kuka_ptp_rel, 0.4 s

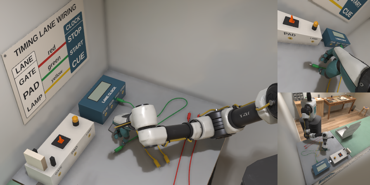R joints 10 33 109 -1 -103 80, 426 -473 58, 9 3 -99, 20 -98 -1, 24, tips 15 27 124, 24 66 125, 6 67 125, -10 40 66, -21 39 60. Torso joints 310. Base. Camera 637 320 1052, -24 -69 -68, -95 33 1

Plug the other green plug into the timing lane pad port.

PTP_REL {A1 -0.28, A2 -0.56, A3 -1.05, A4 -0.40, A5 1.52, A6 -0.39}
GRIP(24.7)
